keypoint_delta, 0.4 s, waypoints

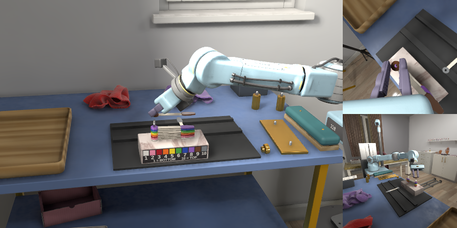R -34 403 938, -67 69 28, 40 1 92, 19. Camera 547, 0 41 91, 100 -1 0

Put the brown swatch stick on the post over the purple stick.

R500510500502500505497500494
